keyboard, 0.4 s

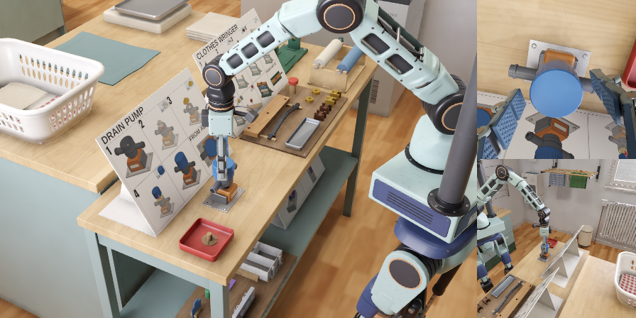R -43 930 1220, 1 100 0, -2 0 -100, 85. Camera 1051, 0 60 80, 100 0 0

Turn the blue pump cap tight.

> d2 r37 s1 i1 q3 j3
